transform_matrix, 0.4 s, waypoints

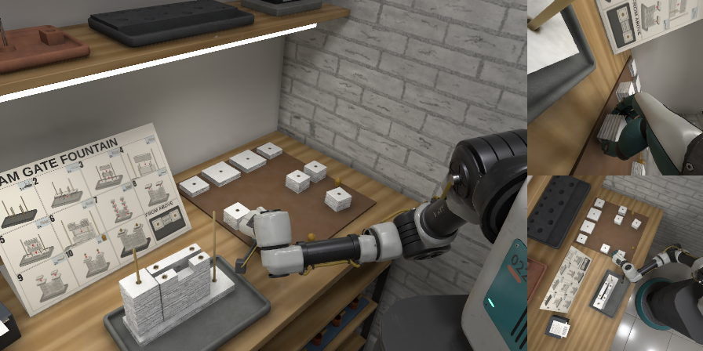R 279 -528 832, -42 -37 -83, 67 -74 0, 50, tips 15 13 125, 21 78 125, 4 78 125, -13 78 122, -27 76 109. Base. Camera 379 262 1575, -9 -82 -56, -100 7 6
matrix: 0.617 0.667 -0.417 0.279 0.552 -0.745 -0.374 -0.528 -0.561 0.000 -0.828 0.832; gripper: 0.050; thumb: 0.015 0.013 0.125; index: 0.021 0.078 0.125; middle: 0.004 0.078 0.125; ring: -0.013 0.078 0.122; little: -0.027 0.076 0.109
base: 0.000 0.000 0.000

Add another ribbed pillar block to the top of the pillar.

matrix: 0.619 0.667 -0.414 0.279 0.553 -0.745 -0.374 -0.528 -0.558 0.002 -0.830 0.835; gripper: 0.034; thumb: 0.016 0.034 0.122; index: 0.021 0.066 0.124; middle: 0.004 0.070 0.124; ring: -0.013 0.075 0.122; little: -0.027 0.073 0.109
base: 0.000 -0.001 0.001
